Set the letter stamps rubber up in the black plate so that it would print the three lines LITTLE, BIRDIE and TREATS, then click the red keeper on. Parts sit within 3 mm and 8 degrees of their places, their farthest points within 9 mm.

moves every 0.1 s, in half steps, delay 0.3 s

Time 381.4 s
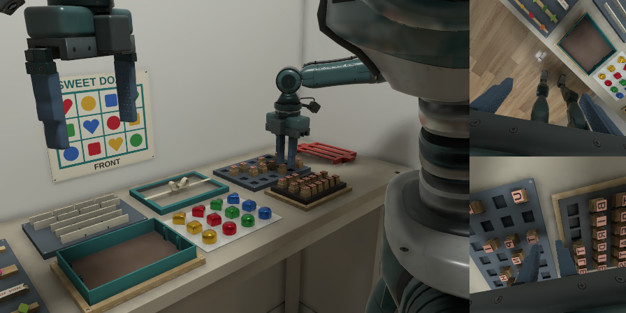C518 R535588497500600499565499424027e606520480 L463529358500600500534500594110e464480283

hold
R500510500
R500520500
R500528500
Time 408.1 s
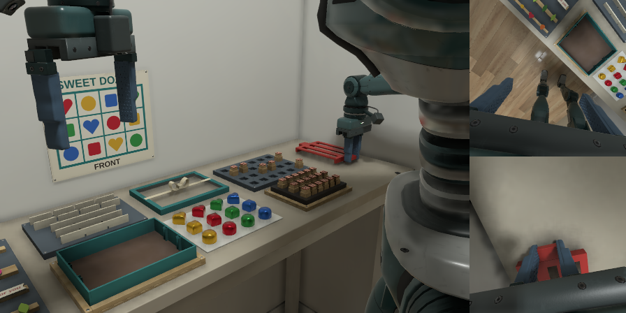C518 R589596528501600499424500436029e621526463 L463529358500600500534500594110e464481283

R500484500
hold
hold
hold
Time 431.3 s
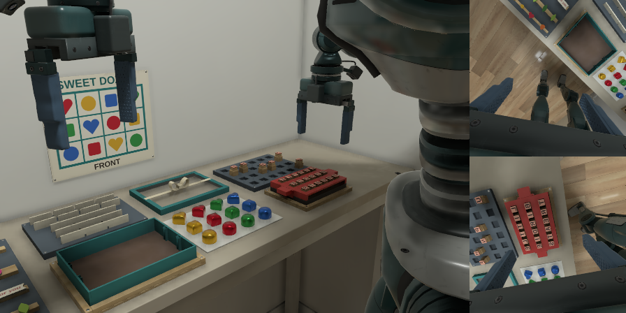C518 R552562468500600499565499424110e625520464 L463529358500600500534500594110e464481283

hold
hold
hold
hold
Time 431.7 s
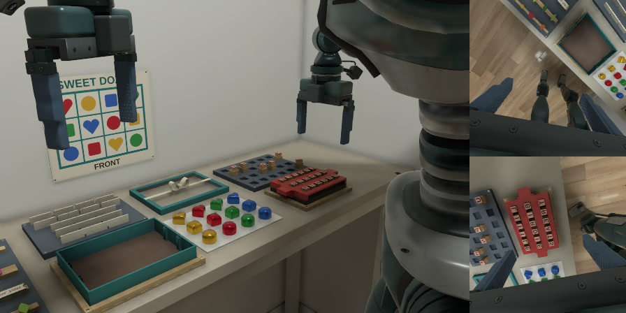C518 R552562468500600499565499424110e625520464 L463529358500600500534500594110e464481283

done
